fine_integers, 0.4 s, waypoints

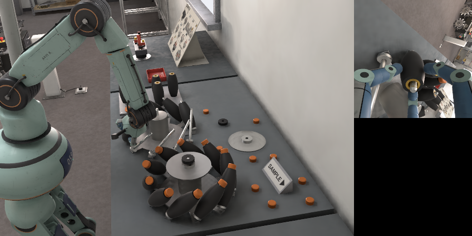R 330 92 95, -27 68 -69, 0 71 70, 43, tips 0 -29 146, 25 14 146, -26 15 146. Base. Camera 466 -1203 895, 3 86 -51, 99 -8 -7
33015,9186,9490,1572,-26690,-10945,4281,0,-2874,14598,2528,1442,14570,-2641,1497,14625,0,0,0

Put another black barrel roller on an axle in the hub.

34666,7264,13854,1578,-26686,-10950,5679,0,-3641,14605,3124,1801,14576,-3184,1794,14619,25,-43,-1
